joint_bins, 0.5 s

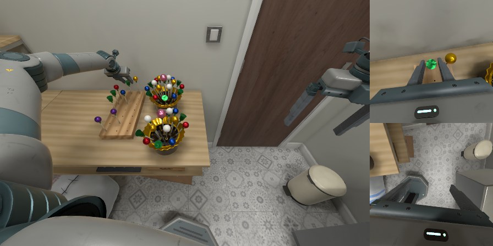R joints 123 53 -108 118 111 -89 62, 504 -280 326, 0 0 -100, 0 -100 0, 128. L joints 96 55 -118 61 87 -38 29, 816 627 143, 57 15 -81, 26 -97 0, 43. Torso joints 771. Base. Camera 131 23 644, 64 19 -75, 28 -96 0

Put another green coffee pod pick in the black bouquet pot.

128 128 128 128 128 128 128 255 128 128 128 128 128 128 128 68 128 128 128 128
